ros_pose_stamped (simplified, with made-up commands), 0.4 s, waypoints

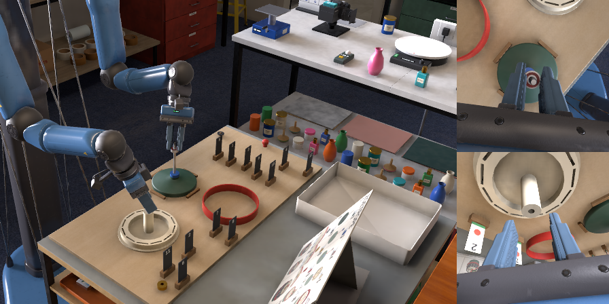R 566 -98 118, 20 36 -91, -87 50 0, 44. L 472 119 158, 23 -39 -89, -86 -50 0, 21. Base. Camera 1419 -960 1066, -48 69 -54, 80 60 6
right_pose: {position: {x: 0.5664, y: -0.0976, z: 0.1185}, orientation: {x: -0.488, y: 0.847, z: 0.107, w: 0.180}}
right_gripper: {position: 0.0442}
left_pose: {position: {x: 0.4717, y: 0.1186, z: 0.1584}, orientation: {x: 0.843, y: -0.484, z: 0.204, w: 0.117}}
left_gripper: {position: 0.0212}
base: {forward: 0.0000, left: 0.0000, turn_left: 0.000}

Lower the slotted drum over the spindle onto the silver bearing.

right_pose: {position: {x: 0.5668, y: -0.0954, z: 0.0850}, orientation: {x: -0.488, y: 0.847, z: 0.107, w: 0.180}}
right_gripper: {position: 0.0447}
left_pose: {position: {x: 0.4719, y: 0.1186, z: 0.1306}, orientation: {x: 0.843, y: -0.484, z: 0.204, w: 0.116}}
left_gripper: {position: 0.0007}
